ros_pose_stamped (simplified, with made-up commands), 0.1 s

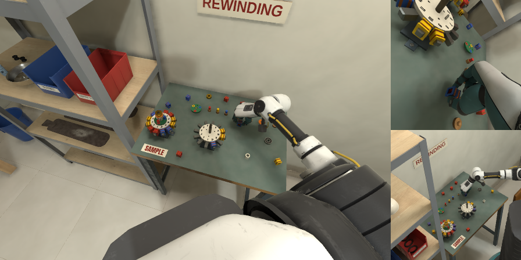R 430 -440 851, 11 -13 -98, 76 65 0, 6, tips 15 32 124, 16 63 125, 7 44 69, -9 40 61, -21 40 55. Base. Head -25 55. Camera 58 -35 1529, 51 -24 -82, -42 -91 0
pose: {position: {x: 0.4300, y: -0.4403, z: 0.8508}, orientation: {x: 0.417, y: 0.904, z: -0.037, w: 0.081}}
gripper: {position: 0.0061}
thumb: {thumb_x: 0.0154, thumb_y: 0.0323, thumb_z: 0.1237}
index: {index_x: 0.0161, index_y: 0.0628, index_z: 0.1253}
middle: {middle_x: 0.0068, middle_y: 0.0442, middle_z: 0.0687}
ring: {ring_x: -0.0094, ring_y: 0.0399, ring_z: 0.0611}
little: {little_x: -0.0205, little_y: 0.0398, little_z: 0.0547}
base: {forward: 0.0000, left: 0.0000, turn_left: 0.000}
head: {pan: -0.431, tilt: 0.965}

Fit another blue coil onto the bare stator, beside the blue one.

pose: {position: {x: 0.3879, y: -0.4182, z: 0.8704}, orientation: {x: 0.279, y: 0.956, z: -0.024, w: 0.085}}
gripper: {position: 0.0000}
thumb: {thumb_x: 0.0171, thumb_y: 0.0478, thumb_z: 0.1184}
index: {index_x: 0.0182, index_y: 0.0470, index_z: 0.1192}
middle: {middle_x: 0.0068, middle_y: 0.0442, middle_z: 0.0657}
ring: {ring_x: -0.0094, ring_y: 0.0399, ring_z: 0.0581}
little: {little_x: -0.0205, little_y: 0.0398, little_z: 0.0527}
head: {pan: -0.430, tilt: 0.965}
